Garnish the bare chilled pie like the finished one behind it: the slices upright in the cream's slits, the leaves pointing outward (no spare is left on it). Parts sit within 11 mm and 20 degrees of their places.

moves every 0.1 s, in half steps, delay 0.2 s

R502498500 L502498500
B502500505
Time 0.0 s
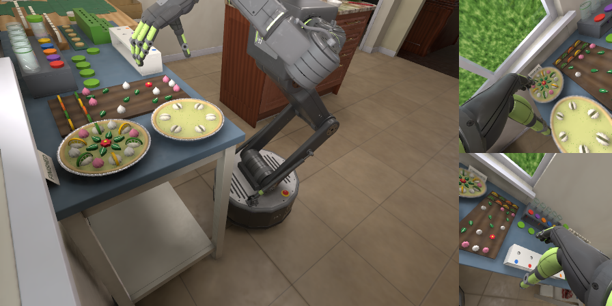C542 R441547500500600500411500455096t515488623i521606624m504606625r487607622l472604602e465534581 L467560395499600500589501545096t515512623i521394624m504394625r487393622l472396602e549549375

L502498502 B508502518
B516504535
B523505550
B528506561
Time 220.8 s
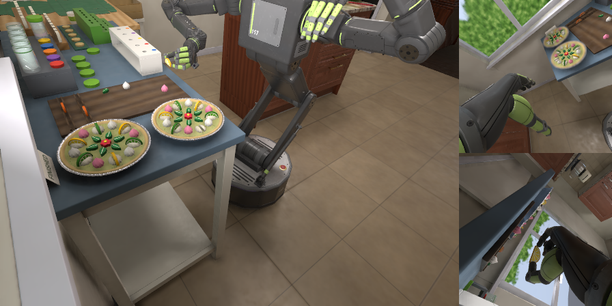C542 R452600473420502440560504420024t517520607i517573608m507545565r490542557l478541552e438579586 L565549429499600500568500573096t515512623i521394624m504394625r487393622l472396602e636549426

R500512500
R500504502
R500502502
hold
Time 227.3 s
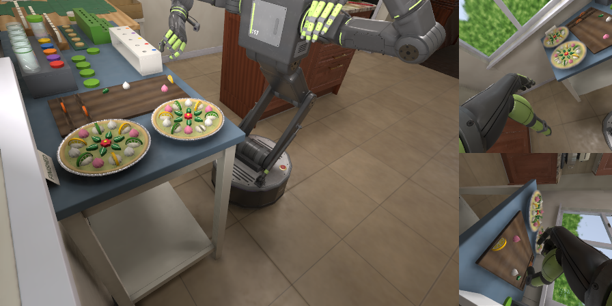C542 R450590472443571457560500420037t515512613i515583614m507544574r490540566l478539560e435554582 L565549429499600500568500573096t515512623i521394624m504394625r487393622l472396602e636549426

R485488489541498446500
R487486489537500450500
R489488489532500459500
R491490493521500472500
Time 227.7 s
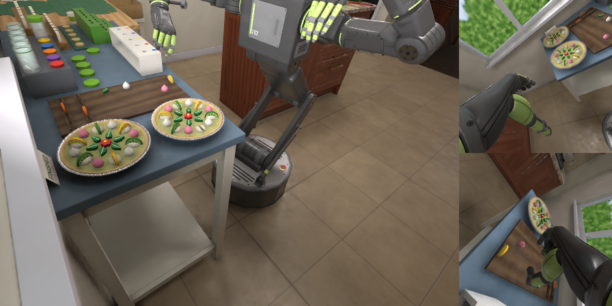C542 R447588470475595482560500420037t515512613i515583614m507544574r490540566l478539560e434552570 L565549429500600500568500573096t515512623i521394624m504394625r487393622l472396602e636549426

R494494499512500483500
R496496502507500491500
R498498502
hold
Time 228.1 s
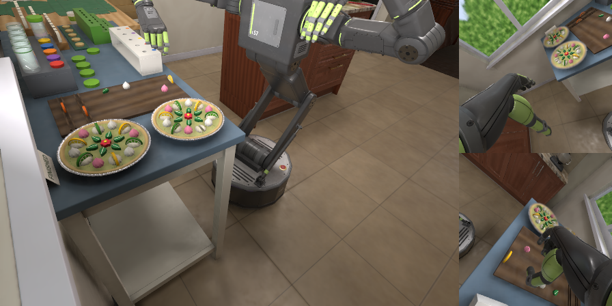C542 R446586468499600499560500420037t515512613i515583614m507544574r490540566l478539560e434552560 L565549429500600500568500573096t515512623i521394624m504394625r487393622l472396602e636549426

hold
Ri500500501
Rt501496504i500504505
Rt502489509i499513510
Rt500482510i500518509
Rt498482507i501517505
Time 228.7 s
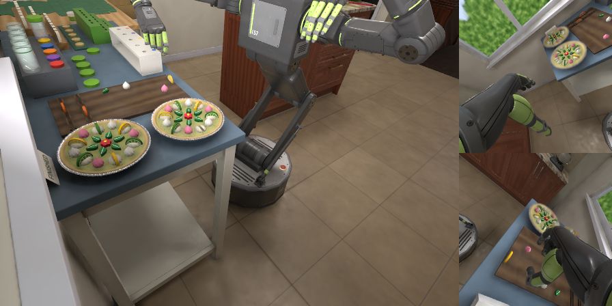C542 R446587468500600500560500420038t515511613i515584615m507544574r490540566l478539560e434552559 L565549429499600500568500573096t515512623i521394624m504394625r487393622l472396602e636549426

Rt501487502
Rt501495500i501504500
Rt500497500
hold
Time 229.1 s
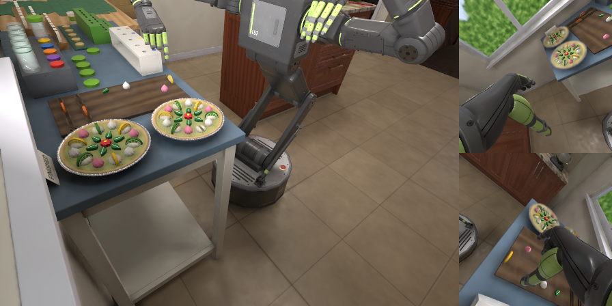C542 R446587468500600500560500420069t515490624i515605624m507544574r490540566l478539560e434552559 L565549429500600500568500573096t515512623i521394624m504394625r487393622l472396602e636549426

B500502500
B501510500
B502523500
B504536500
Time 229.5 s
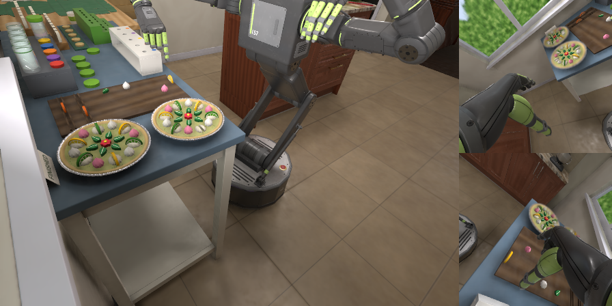C542 R446587468500600500560500420072t515487623i515605624m507544574r490540566l478539560e435552559 L565549429500600500568500573096t515512623i521394624m504394625r487393622l472396602e636549426

B505546500
R509496493 B505552501
B505555501
B506554500
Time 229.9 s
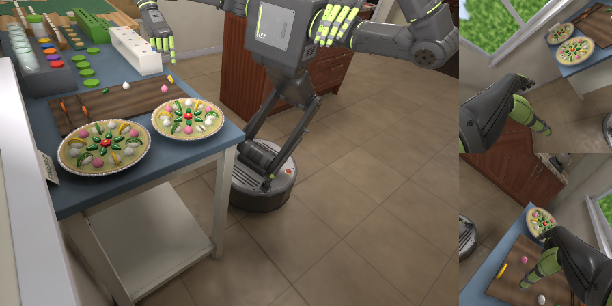C542 R455586458500600500560500420072t515488623i515604624m507544574r490540566l478539560e444552548 L574549419500600500568500573096t515512623i521394624m504394625r487393622l472396602e646550415

B505549500
B504541500
B503531500
B502519500
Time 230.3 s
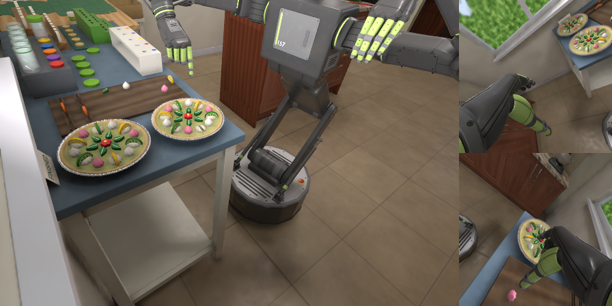C542 R472586439500600500560500420072t515488623i515604624m507544574r490540566l478539560e459552530 L590549400499600500568500573096t515512623i521394624m504394625r487393622l472396602e661549397

hold
hold
hold
hold
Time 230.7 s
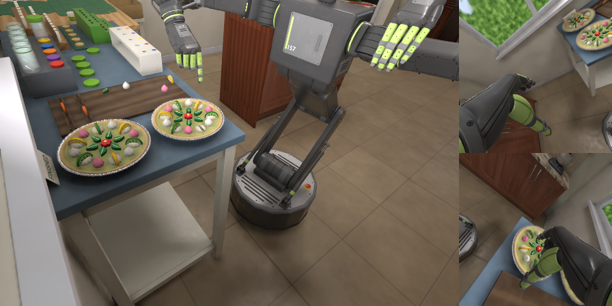C542 R478586432500600500561501420072t515488623i515604624m507544574r490540566l478539560e466552524 L597549393499600500568500573096t515512623i521394624m504394625r487393622l472396602e667549390

hold
hold
hold
hold
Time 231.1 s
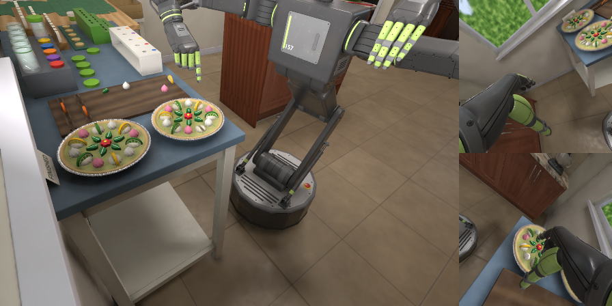C542 R477586433500600500561500420072t515488623i515604624m507544574r490540566l478539560e465552524 L596549394500600500568500573096t515512623i521394624m504394625r487393622l472396602e667549391

hold
R497500508500506500500t500512502i500492501
R495502513500512500500t500516502i500488501
R493502515500516500500i500488500
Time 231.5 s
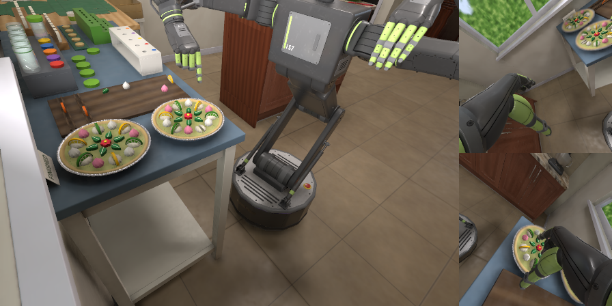C542 R477586432500600500561500420072t515488623i515604624m507544574r490540566l478539560e465552524 L596549394499600500568500573096t515512623i521394624m504394625r487393622l472396602e668549391

R490504519500518500500
R486508525500524500500t500506500i500491499
R483510532500532500500i500487500
R479512536500540500500t499500498i499486501
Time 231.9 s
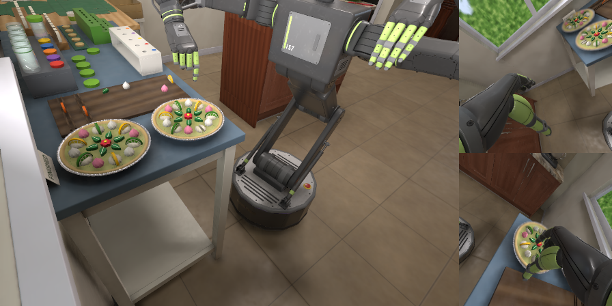C542 R476587435500600500553500415050t515502625i516591626m507544574r490540566l478539560e465552528 L596549394499600500568500573096t515512623i521394624m504394625r487393622l472396602e667549391

R478514540500544502500t500507499i500488500
R476514542500546502500t500510500i500488500
R474514545500550500500t500510500i500487500e510494559
R472516547500554500500t500510500i500495500
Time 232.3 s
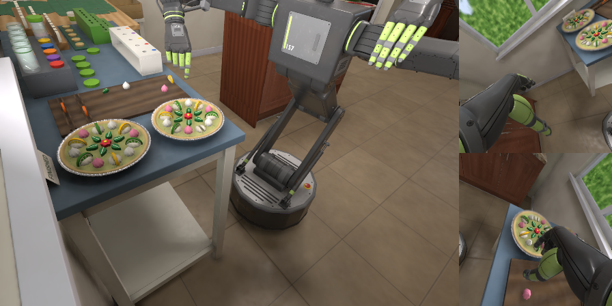C542 R471590443500600500525500403037t515507625i515576626m507544574r490540566l478539560e466553540 L596549394499600500568500573096t515512623i521394624m504394625r487393622l472396602e667549391

R473516549500554500500t500510500i500495500
R471516549500556500500t500511500
R471516549500556502500t500501499i500497499
R472512547500554502500t500505498i501493498m500500498r500500499l501501499
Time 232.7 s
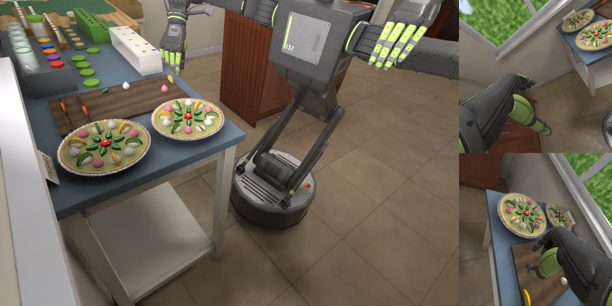C542 R465594453500600500486500401019t515520625i515566626m507544574r490540566l478539560e468553553 L596549394500600500568500573096t515512623i521394624m504394625r487393622l472396602e667549390

R472506545500552500500t500502500i500498500m499500500r500500501l501500500
R474506543500548500500t500507499i500496499m500500499r500500499l500500499
R478510540502546500500t500507499i500496499m500500497r500500497l500500497
R481514534502540500500t500502500i500503500m500500501r500501500l500500501
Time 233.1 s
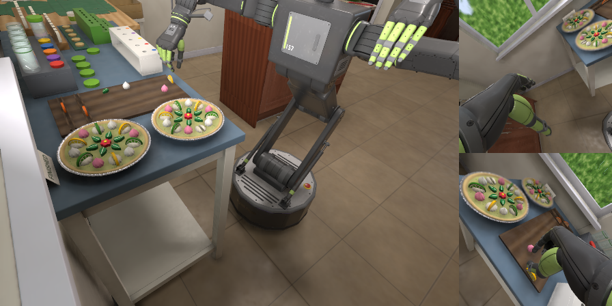C542 R459597463500600499448499415010t515527624i516560624m507544573r490540565l479539559e471555561 L596549394499600500568500573096t515512623i521394624m504394625r487393622l472396602e667549390

R483516528500536500500i500501500m500500501r500500501l500500501
R486514521500528500500t500502500i500498500m500500499r500501499l500501499
R490510517502522500500t500504499m500500497r500500497l501500497
R493508515502516502500t500499500i499504501m500500501r500500501l501500501
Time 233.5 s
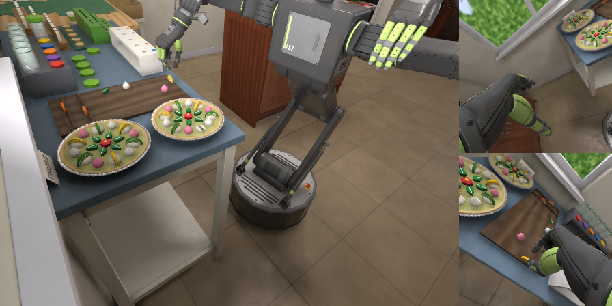C542 R455600470500600499426500433005t515531623i516560624m506544573r490540564l479539558e472557565 L596549394499600500568500573096t515512623i521394624m504394625r487393622l472396602e667549390

R495506511500512502500t500498501r500500502l500500502
Rm500500502r500500502l500500502
R500500502500502500500t500499501m500500501r500500501l500500501
hold
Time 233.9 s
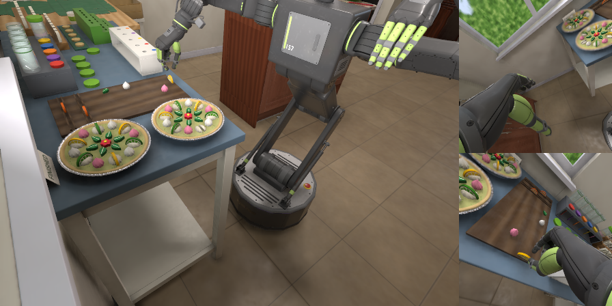C542 R452602474500600500416500446006t515531624i515561625m507544573r490540565l479539559e473557565 L596549394499600500568500573096t515512623i521394624m504394625r487393622l472396602e667549390

hold
R502500496500502500500
R503502492498504500500
R503512494
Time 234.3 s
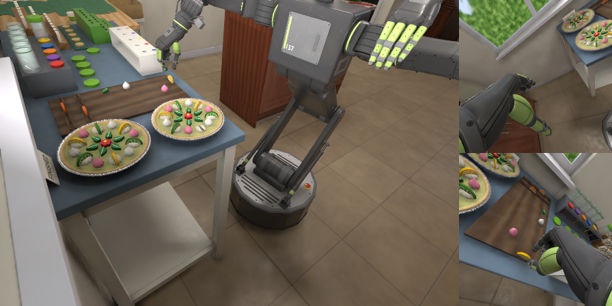C542 R452603474500600500415500447008t515530625i515563625m507544574r490540566l479539560e473557565 L596549394499600500568500573096t515512623i521394624m504394625r487393622l472396602e667549390

R502520498500502500500
R500514502
hold
hold
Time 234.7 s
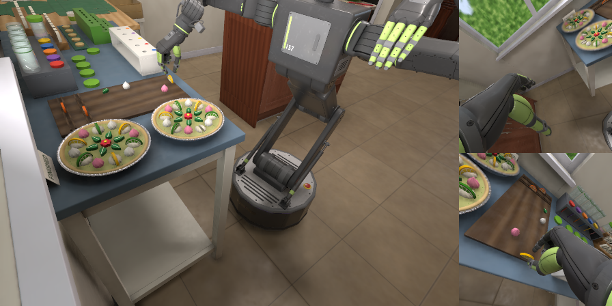C542 R453606473500600499414499449008t515530625i515563625m507544574r490540566l479539560e472558564 L596549394499600500568500573096t515512623i521394624m504394625r487393622l472396602e667549390

R500498500
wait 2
R500504500e500496500
R500510498e500492496
R500512498e498500498
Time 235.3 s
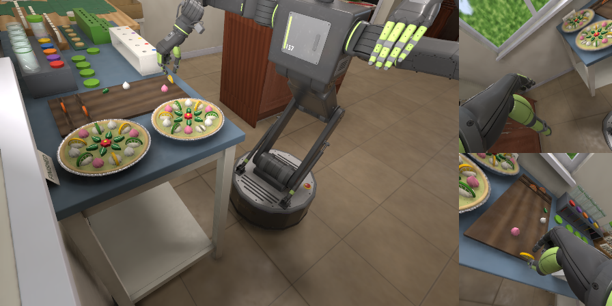C542 R453606473500600499414499449008t515530625i515563625m507544574r490540566l479539560e472558564 L596549394499600500568500573096t515512623i521394624m504394625r487393622l472396602e667549390

R500512500t500506500i501496500e500504500
R500510502
R500506502t500506500
R500502500t500505500i500496500
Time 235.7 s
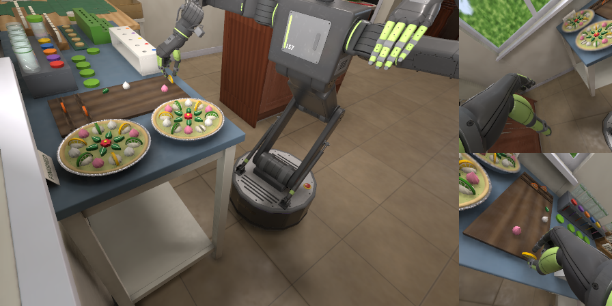C542 R452609473500600499414499449005t515533625i516562625m507544574r490540566l479539560e472557564 L596549394499600500568500573096t515512623i521394624m504394625r487393622l472396602e668549391

Rt500505500i500496500
Rt500505500i500496500
Rt500502500i500497500
R500496502t500504498i500496498
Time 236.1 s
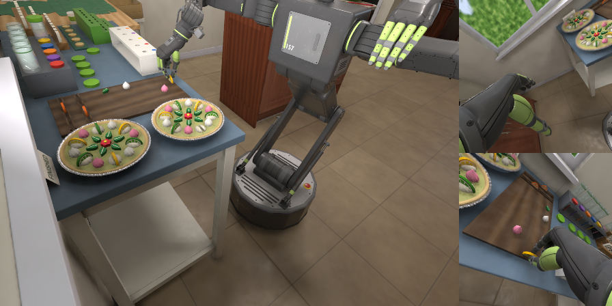C542 R452610473500600499414499449000t515538625i516557626m507544574r490540566l479539560e472558564 L596549394499600500568500573096t515512623i521394624m504394625r487393622l472396602e667549391

R500490502t501509497i502492497m500500497r500500498l500500498
R500482500t501512495i502489496r500500497l501500497
R502468500m500500497
R502460500m500500497r500500497l501501497
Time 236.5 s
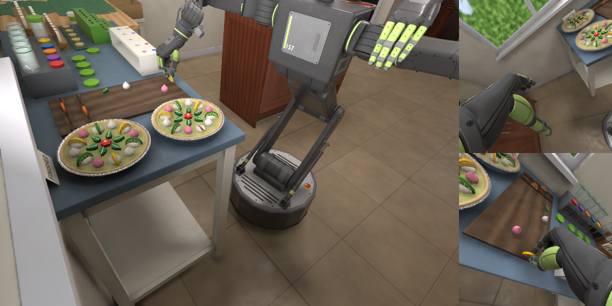C542 R452608473500600499414499449000t515540624i516556625m507544573r490540565l479539559e472558564 L596549394499600500568500573096t515512623i521394624m504394625r487393622l472396602e667549391

R503464494m500500497r500500497
R508474483m500500497l500500498
R515468468500498500500m500500497r500500497l500500498
R522458454
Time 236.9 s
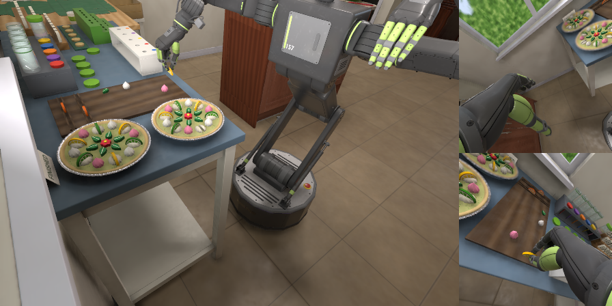C542 R453601472500600499414499449000t515540624i516556625m507544569r490540561l479540555e472556563 L596549394499600500568500573096t515512623i521394624m504394625r487393622l472396602e667549391

R532468433m500500497r500501497l500501498
R544484409500498502500e480470399
R552494393m500500497r500501498l500501498e485472381
R557496382498498502500e494478370
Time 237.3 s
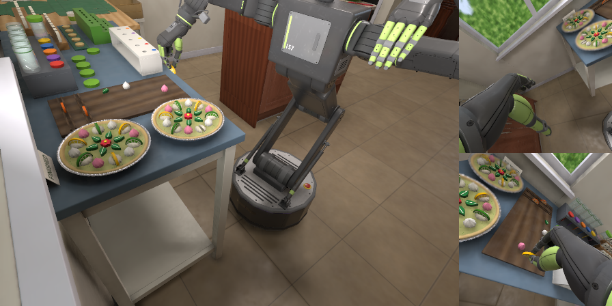C542 R459595459500600499415499448000t515540624i516556625m507544566r490541558l479540553e468552552 L596549394500600500568500573096t515512623i521394624m504394625r487393622l472396602e667549390

R560500376498498502500e505484363
R562498374498498502500t502511497i502489496m500501499r499501499l500501499e519488360
R562498376498498502500e531492364
R561498380e542492375
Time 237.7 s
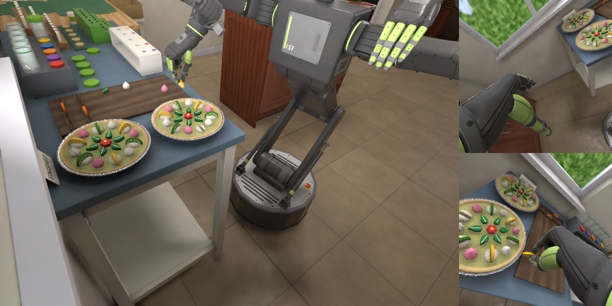C542 R471595432498600499415498447000t515540624i516556625m507544564r490541557l478541552e466547524 L596549394500600500568500573096t515512623i521394624m504394625r487393622l472396602e667549390

R556498390498498502500e548496391
R549498401e551502405
R539504420496498500500e545510423
R530512439e537512444
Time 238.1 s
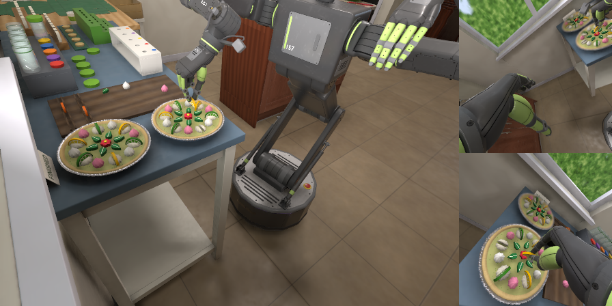C542 R484595406497600499416497446000t515540624i517556625m507545563r490542556l478542551e475545496 L596549394500600500568500573096t515512623i521394624m504394625r487393622l472396602e667549390

R518514460
R510514479
R505506493
hold
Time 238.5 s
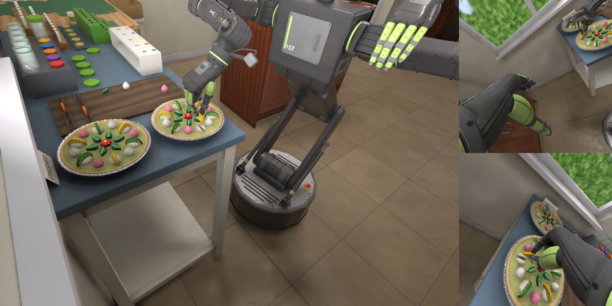C542 R489598393498600498416497445000t515540624i517556625m507545563r490542556l478542551e483547482 L596549394499600500568500573096t515512623i521394624m504394625r487393622l472396602e667549390

R500496502
hold
hold
hold
R502508504498502502500
